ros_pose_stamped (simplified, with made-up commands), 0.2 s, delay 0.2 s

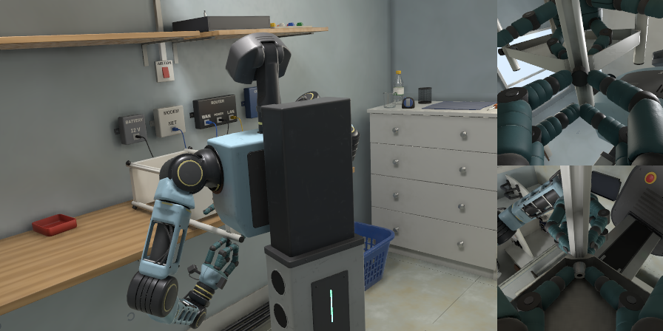R 281 34 837, -52 51 -68, 18 -71 -68, 112, tips 19 -92 115, 19 92 115, -19 12 132, -19 -13 132. L 235 57 799, 14 -70 70, -35 63 70, 12, tips 19 13 131, 19 -14 131, -19 -6 127, -19 6 127. Base. Camera -944 601 1346, 86 -46 -23, -48 -87 -8
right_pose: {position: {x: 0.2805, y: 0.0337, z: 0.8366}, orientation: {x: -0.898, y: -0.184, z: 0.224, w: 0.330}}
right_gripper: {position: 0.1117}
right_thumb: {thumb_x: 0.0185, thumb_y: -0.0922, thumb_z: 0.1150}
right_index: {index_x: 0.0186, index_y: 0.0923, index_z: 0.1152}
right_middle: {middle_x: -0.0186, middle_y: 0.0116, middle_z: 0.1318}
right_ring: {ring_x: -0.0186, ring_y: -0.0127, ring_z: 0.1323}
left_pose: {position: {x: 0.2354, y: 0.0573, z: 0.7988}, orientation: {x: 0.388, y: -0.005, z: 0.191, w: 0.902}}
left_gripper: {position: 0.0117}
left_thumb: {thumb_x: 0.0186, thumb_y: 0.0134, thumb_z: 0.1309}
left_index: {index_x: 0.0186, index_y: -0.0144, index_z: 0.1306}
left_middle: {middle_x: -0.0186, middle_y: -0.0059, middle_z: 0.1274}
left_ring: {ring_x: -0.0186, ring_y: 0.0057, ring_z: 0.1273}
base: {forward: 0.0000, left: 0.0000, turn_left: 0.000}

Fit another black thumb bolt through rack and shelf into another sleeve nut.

right_pose: {position: {x: 0.2805, y: 0.0337, z: 0.8372}, orientation: {x: -0.899, y: -0.183, z: 0.224, w: 0.330}}
right_thumb: {thumb_x: 0.0185, thumb_y: -0.0917, thumb_z: 0.1149}
right_index: {index_x: 0.0186, index_y: 0.0916, index_z: 0.1158}
right_middle: {middle_x: -0.0186, middle_y: -0.0003, middle_z: 0.1275}
right_ring: {ring_x: -0.0186, ring_y: -0.0013, ring_z: 0.1279}
left_pose: {position: {x: 0.2354, y: 0.0594, z: 0.7974}, orientation: {x: 0.389, y: -0.005, z: 0.191, w: 0.901}}
left_gripper: {position: 0.0005}
left_thumb: {thumb_x: 0.0186, thumb_y: 0.0044, thumb_z: 0.1279}
left_index: {index_x: 0.0186, index_y: 0.0005, index_z: 0.1247}
left_middle: {middle_x: -0.0186, middle_y: 0.0011, middle_z: 0.1244}
left_ring: {ring_x: -0.0186, ring_y: -0.0013, ring_z: 0.1243}
